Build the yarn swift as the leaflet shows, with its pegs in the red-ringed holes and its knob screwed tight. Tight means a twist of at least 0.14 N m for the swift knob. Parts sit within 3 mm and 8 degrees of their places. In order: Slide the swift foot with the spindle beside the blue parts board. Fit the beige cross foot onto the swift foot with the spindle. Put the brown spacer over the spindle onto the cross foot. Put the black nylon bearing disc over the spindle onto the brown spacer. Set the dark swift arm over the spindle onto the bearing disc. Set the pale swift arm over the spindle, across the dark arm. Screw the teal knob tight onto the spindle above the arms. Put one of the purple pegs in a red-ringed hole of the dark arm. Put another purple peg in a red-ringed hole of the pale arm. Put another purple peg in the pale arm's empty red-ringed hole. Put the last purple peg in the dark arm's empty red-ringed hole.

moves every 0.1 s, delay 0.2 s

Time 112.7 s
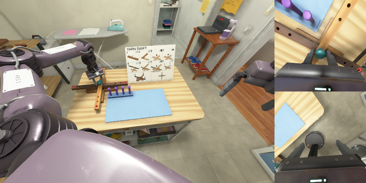C551 R587573300500600500588500453110e601502226 L424642388501600500420501440042e400553321 E528551

L500499499500449501500
L500499498499449500500
L501499499500448500500
L501499499500448500500
L501499498500448500500e502499502
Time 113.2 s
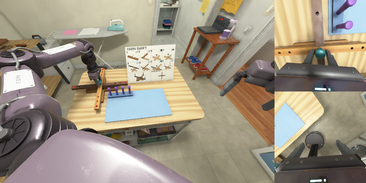C551 R587573300500600500588500453110e601502226 L424642388501600500505500400042e400553321 E528551

L500498498500449500500
L501498498500449500500
L500499498499448500500
L500499499499448500500
L501499499500449500500
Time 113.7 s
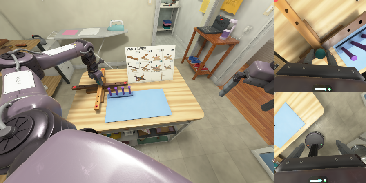C551 R587573300500600500588500453110e601502226 L424643388500600500586500449042e400555321 E528551

L501499498500449500500
L500499498500448500500
L500499498500452500500e502500503
L500499498500470500500
hold
